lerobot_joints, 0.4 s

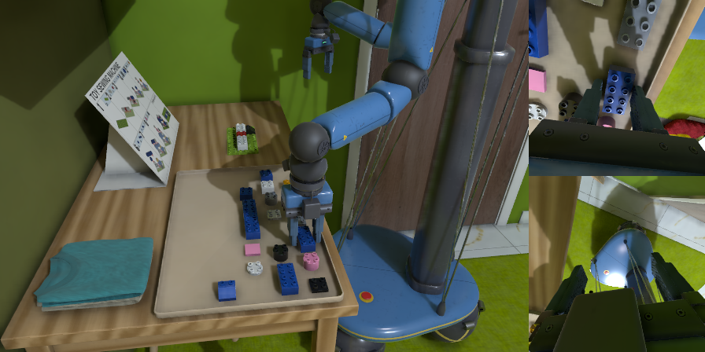R joints 12 -15 127 0 -112 27, 326 -266 158, 0 1 -100, -63 -78 0, 94. L joints 55 -4 93 0 -88 57, 266 483 23, 0 0 -100, -92 -38 0, 41. Torso joints 748. Base. Camera 194 1153 574, 20 -84 -51, -98 -22 -2
{"right_j1.pos": 11.9, "right_j2.pos": -14.7, "right_j3.pos": 126.7, "right_j4.pos": 0.3, "right_j5.pos": -112.3, "right_j6.pos": 27.2, "right_grip.pos": 100, "left_j1.pos": 55.1, "left_j2.pos": -4.5, "left_j3.pos": 92.9, "left_j4.pos": -0.2, "left_j5.pos": -88.4, "left_j6.pos": 57.3, "left_grip.pos": 44, "t1.pos": 747.5, "forward.pos": 0.0, "left.pos": 0.0, "turn_left.pos": 0.0}

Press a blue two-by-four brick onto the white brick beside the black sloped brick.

{"right_j1.pos": 11.8, "right_j2.pos": -14.7, "right_j3.pos": 126.7, "right_j4.pos": 0.3, "right_j5.pos": -112.3, "right_j6.pos": 27.2, "right_grip.pos": 100, "left_j1.pos": 55.1, "left_j2.pos": -4.5, "left_j3.pos": 92.9, "left_j4.pos": -0.2, "left_j5.pos": -88.4, "left_j6.pos": 57.3, "left_grip.pos": 1, "t1.pos": 747.6, "forward.pos": 0.0, "left.pos": -0.1, "turn_left.pos": 0.0}
